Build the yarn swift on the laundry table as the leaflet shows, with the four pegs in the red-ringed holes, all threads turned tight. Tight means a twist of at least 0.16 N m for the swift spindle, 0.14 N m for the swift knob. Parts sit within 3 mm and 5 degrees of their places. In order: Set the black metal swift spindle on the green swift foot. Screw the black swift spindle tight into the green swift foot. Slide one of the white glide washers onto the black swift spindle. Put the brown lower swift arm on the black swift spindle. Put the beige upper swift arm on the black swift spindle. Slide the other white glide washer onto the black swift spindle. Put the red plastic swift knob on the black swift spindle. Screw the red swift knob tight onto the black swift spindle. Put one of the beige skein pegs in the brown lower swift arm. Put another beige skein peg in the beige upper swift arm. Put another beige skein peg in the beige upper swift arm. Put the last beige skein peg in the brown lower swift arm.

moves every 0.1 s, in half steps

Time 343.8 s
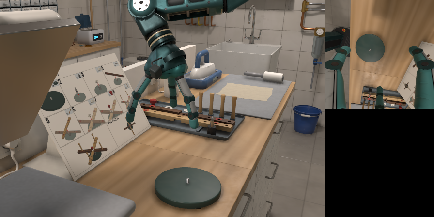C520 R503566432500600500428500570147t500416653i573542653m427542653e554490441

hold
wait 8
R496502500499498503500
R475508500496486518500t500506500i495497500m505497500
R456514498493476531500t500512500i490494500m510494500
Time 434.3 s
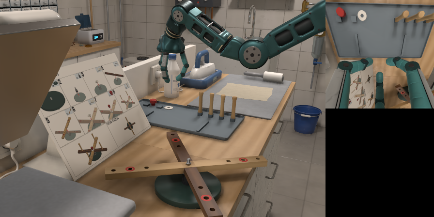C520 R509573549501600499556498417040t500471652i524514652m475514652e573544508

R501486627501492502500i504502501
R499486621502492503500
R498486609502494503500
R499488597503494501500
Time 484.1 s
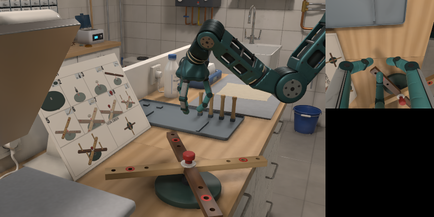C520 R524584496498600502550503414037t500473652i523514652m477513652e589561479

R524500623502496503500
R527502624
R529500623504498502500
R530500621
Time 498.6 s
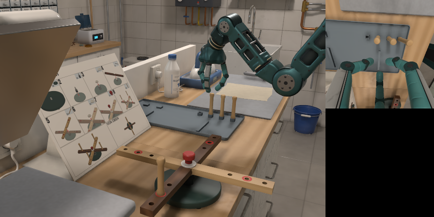C520 R547583549499600499558500419033t500475653i522513652m478513652e601564505

R521506563502508499500
R516504549500506500500
R511502534500506500500
hold
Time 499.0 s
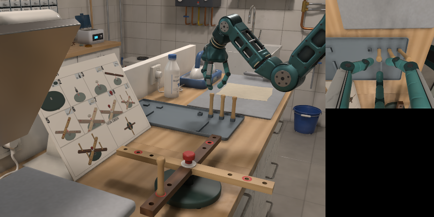C520 R550584560500600499553499415033t500475653i522513652m478513652e602562510

R499500503
hold
hold
hold
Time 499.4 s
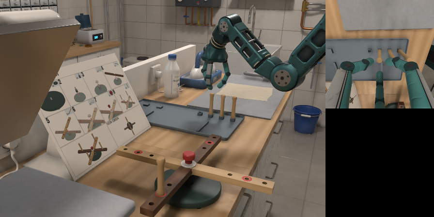C520 R550584561500600500553500415033t500475653i522513652m478513652e602562510

R499522498t500503500i499499500m502499500
R497544499t500502500m501499500
R499560498t500505498i494497498m506497498
R499566498t500503500i497498500m503498500
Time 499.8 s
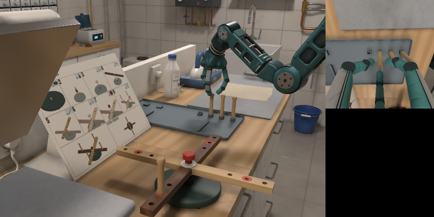C520 R550592561500600499553499415029t500477652i520512652m480511652e604564508

R500564500t500503499i497498499m503498499
R500554500t500500501i501500501m499500501
R500542500t500502499i498499499m502499499
R502532499t500506498i493496497m507496497
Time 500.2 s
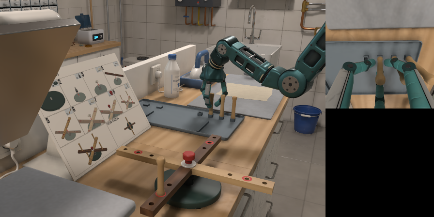C520 R550604560500600499553499415024t500480652i518510652m482510652e607566505

R500518500t500501500i499499500m501499500
Rt500503499i496498499m504498499
Rt500496502i504502503m496502503
Rm496502502
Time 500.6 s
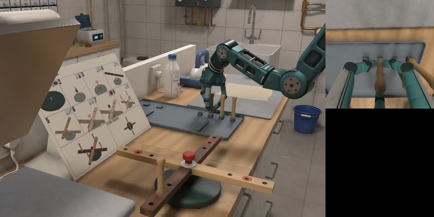C520 R549606561500600500553500415016t500483651i514508651m486508651e608567505

Rt500500502i501501502m499501502
Rt500504500i496498500m504498500
Rt500506500
Rt500506500i495497500m505497500
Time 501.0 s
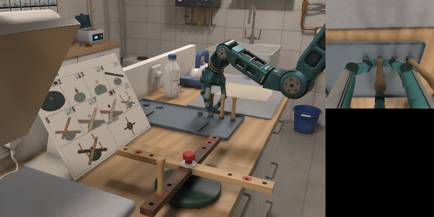C520 R550606560500600500553500415015t500484653i514508652m486508652e608567505

Rt500505500i496498500m504498500
Rt500501500i498499500m502499500
Rt500504498i495497497m505497497
Rt500508495i489494493m510494493
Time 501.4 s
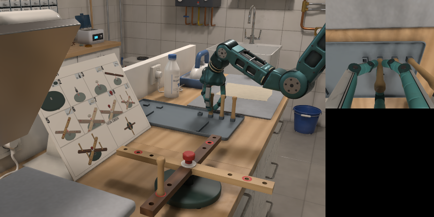C520 R550606560500600500553500415011t500487653i512507653m488507653e608567505

Rt500512494i486492491m514492491
Rt500511494
Rt500510495
hold
hold
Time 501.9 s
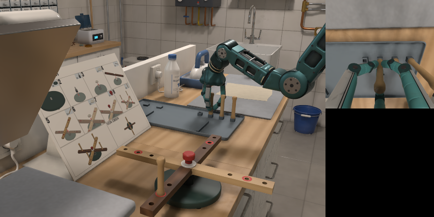C520 R550606560500600500553500415008t500488652i511506652m489506652e608567505

R500470500
R501436497
R500412478
R500408457502496499500
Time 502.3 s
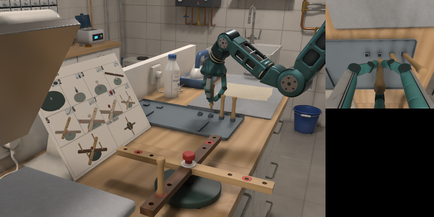C520 R550595559499600500553500415008t500488652i511506652m489506652e606565506

R500426428502486499500
R499450405499474498500
R499476387497468499500
R499492380499466498500
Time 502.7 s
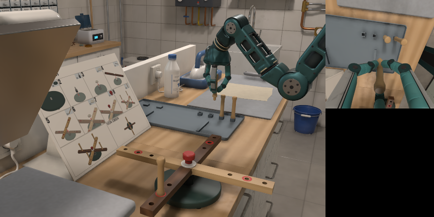C520 R550583540499600501566501425008t500488652i511506652m489506652e605567500

R500500377499466498500
R499502376496468498500
R499502376496470498500
R499502376499470498500
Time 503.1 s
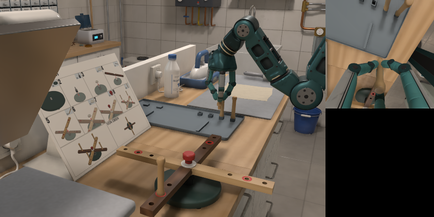C520 R550583514500600501582500442008t500488652i511506652m489506652e610571489

R500502377499470498500
R502502376497470499500
R502502376497470499500
R500502377497470499500
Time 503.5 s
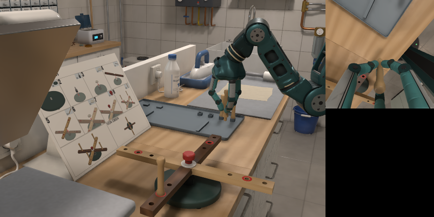C520 R550583487500600501592500462008t500488652i511506652m489506652e613572481

R497502377497470499500
R499502376497470499500
R499502376500470500500
R500502377498470501500
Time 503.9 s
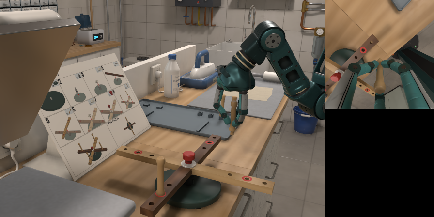C520 R550583461500600501599500483008t500488652i511506652m489506652e612571473

R498502379497470499500
R499500380497472499500
R499500387497474499500
R500502399497476499500
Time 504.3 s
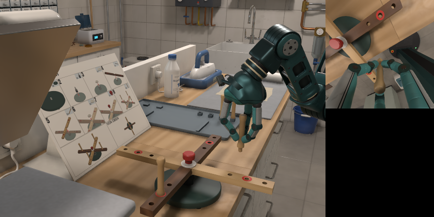C520 R550583436500600501600500504008t500488652i511506652m489506652e609569463

R500502413497478499500
R500500428500482500500
R500498442500486500500
R500500457498490501500
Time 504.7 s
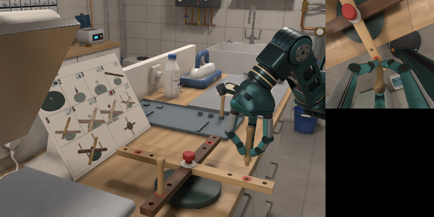C520 R551583419501600501598499518008t500488652i511506652m489506652e607566456

R499500477498494501500
R500500493
hold
R501500502497500499500
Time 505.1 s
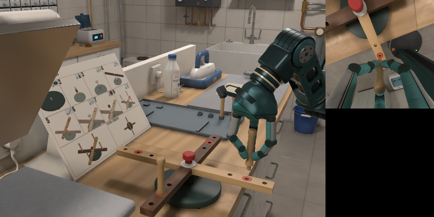C520 R550583416500600501598500520008t500488652i511506652m489506652e607566454

hold
R500500500500500500500
R500500500
hold
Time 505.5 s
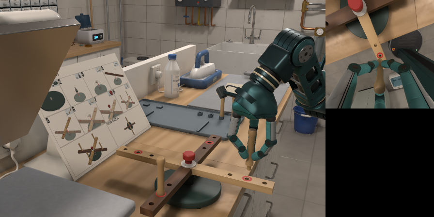C520 R550583416500600500598500521008t500488652i511506652m489506652e607566455

hold
R499508503498500501500
R499516503498500504500
R499522503
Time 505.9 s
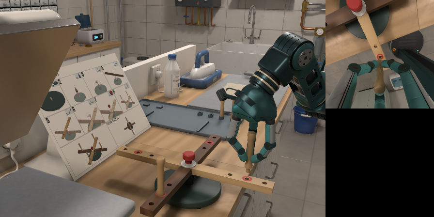C520 R550586417499600499598501521008t500488652i511506652m489506652e608567456

R501524502
R501522502
R500518500
R498516501
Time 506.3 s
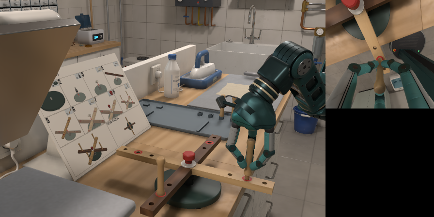C520 R550590417499600499598501521008t500488652i511506652m489506652e610568458

R500516500
R500514500
R500512500
R501508502
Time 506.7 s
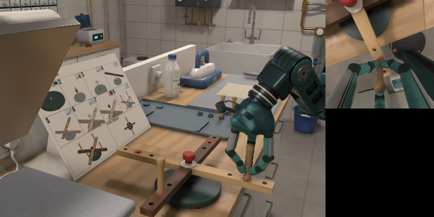C520 R550593417499600499598501521008t500488652i511506652m489506652e611568459

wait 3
R500498500t500505498i493497497m507496497
Rt500499500i499500500m501500500
Ri501500500m499500500
Rt500499500i501501500m499501500
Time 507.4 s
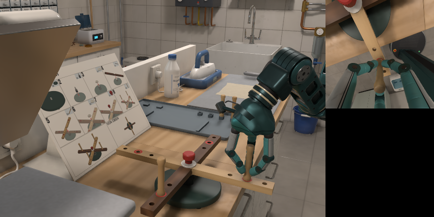C520 R550593417499600499598501521011t500486653i512507653m488507653e611569459

Rt500498499i502501499m498501499
Rt500497499i502501499m498501499
Rt500491500i507504500m493504500
R500494500t500490501i508505501m492505501
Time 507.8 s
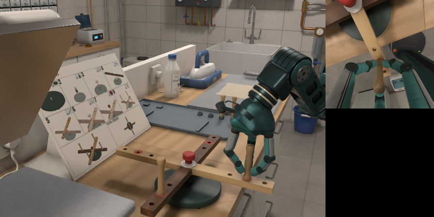C520 R550593417499600499598501521018t500482652i515509652m485509652e611569459

R500470500
R500442500t500497500
R500412500
R499400510502502499500
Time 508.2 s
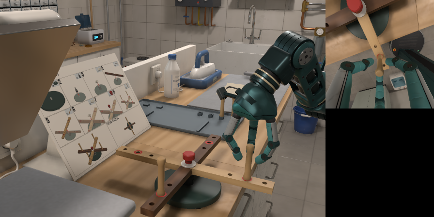C520 R550581417498600499598502521033t500475652i522512653m478512653e607566455

R503428551502512499500
R508468595501522497500
R509494619499528498500
R511506625500532500500
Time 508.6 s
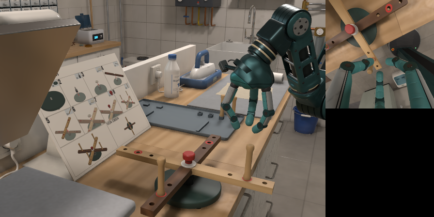C520 R551572434499600499600501507033t500475652i522513653m478513653e604566459

R510512623502532499500
R511514620503530498500
R511514620503530498500
R511514620502530499500
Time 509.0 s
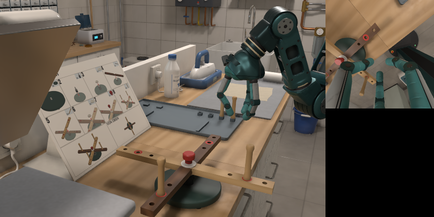C520 R553574460499600499599501484033t500475652i522513653m478513653e608570471

R509512621502530499500
R510512623502530499500
R511512620502530499500
R511512620502532499500
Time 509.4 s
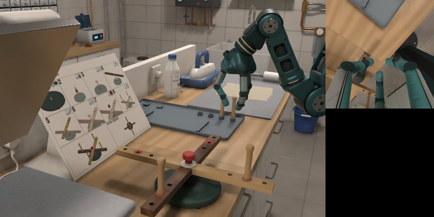C520 R555577486500600499593500462033t500475652i522513653m478513653e611572480

R509514621503530501500
R509514621503530501500
R511512620502530499500
R511512620502530499500
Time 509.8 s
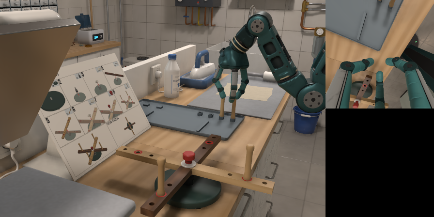C520 R557579512500600499582500442033t500475652i522513653m478513653e612572489

R508512620503530501500
R507512618503530501500
R508512610502528499500
R506510599502524499500
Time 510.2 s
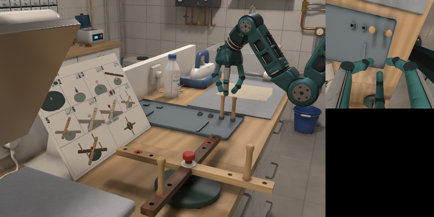C520 R559582537500600499567499426033t500475652i522513653m478513653e611570498

R506508585503520501500
R506508573503518501500
R504506557502514499500
R502504542502510499500
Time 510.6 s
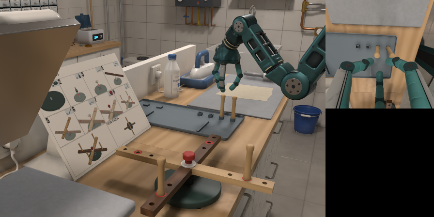C520 R560583553500600499557499418033t500475652i522513653m478513653e609567505

R501502523503506501500
hold
hold
hold
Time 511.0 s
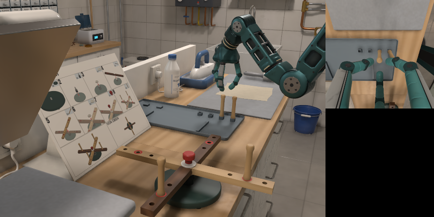C520 R560584556500600500555500416033t500475652i522513653m478513653e608567506

hold
R497522499t500503500i497498500m503498500
R496546498t500502500i497498499m503498499
R498562497t500505498i492495497m508496497
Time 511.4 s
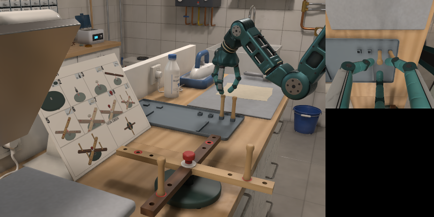C520 R560588555500600500555500416029t500477652i520511653m480511653e610568504

R499566498t500501500i499499500m501500500
R500564500t500503499i496497498m504497498
R500556500t500499501i502501501m499501501
R500544500t500501500i498499500m502499500
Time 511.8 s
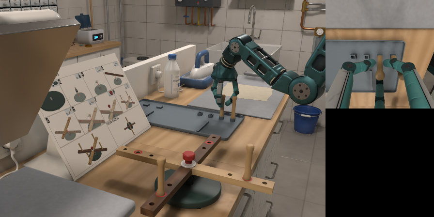C520 R559602555500600500555500416021t500479652i516509651m484509651e614570500

R500532500t500505498i494496497m506496497
R500516500t500501500i499500500m501500500
Rt500499501i503502501m497502501
hold
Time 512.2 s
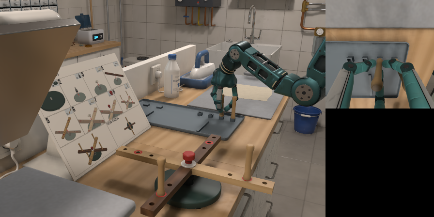C520 R560606555500600500555500416018t500481652i515508651m485509651e616571499

hold
hold
Rt500502500i499499501m501499501
Rt500505500i497498500m503498500
Ri496498500m504498500
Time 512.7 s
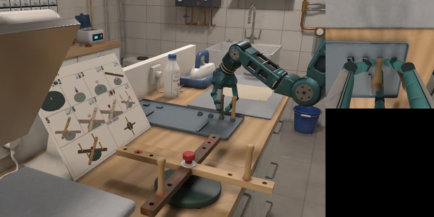C520 R560606555500600500555500416021t500482652i516509652m483510652e616571499

Rt500505500i496498500m504498500
Rt500505500i496498500m504498500
Ri496498500m504498500
Rt500505500i496497500m504498500
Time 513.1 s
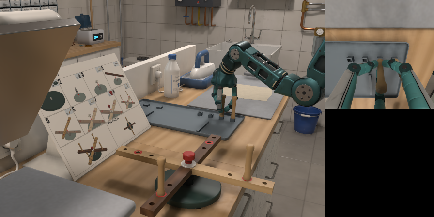C520 R560606555500600500555500416011t500487653i513507653m487507653e616571499

Rt500502499i497498498m503498498
Rt500506497i492495495m508495495
Rt500509494i487492491m513492491
Rt500510494i486492492m514492492
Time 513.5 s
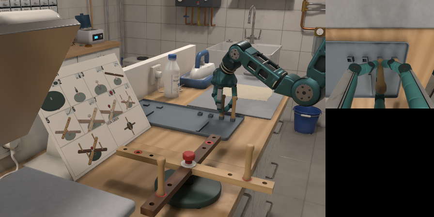C520 R560606555500600500555500416009t500489652i512507652m488507652e616571499

Rt500509495
Rm513493493
hold
hold
R499470498500506500500
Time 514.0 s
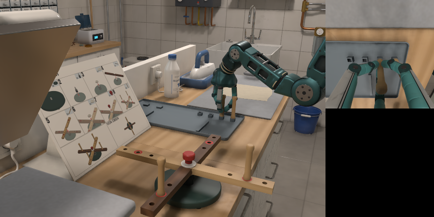C520 R560606555500600500555500416008t500489651i511507652m488507652e616571499

R494440492500512500500
R470436462
R448448429499500498500
R432464408499490498500
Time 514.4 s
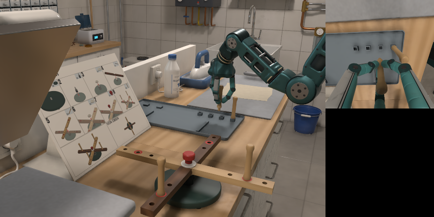C520 R554594547500600500551500414008t500489651i511507652m488507652e610569499

R427478402498480501500
R428486399498478501500
R429488401500480500500
R429490401500482500500
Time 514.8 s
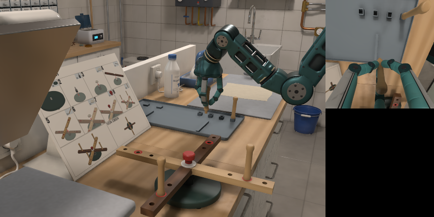C520 R538590526500600501563501422008t500489651i511507652m488507652e602567493

R426490400498482501500
R426490400498480501500
R426488400498480501500
R429488401500482500500
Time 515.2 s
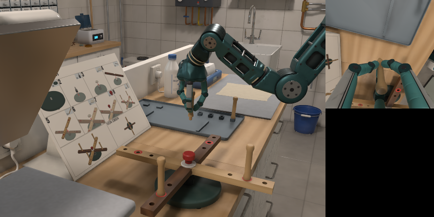C520 R523588504500600501573500432008t500489651i511507652m488507652e593563485

R429488401498482501500
R428488399498482501500
R427488402498482501500
R427490402500482500500
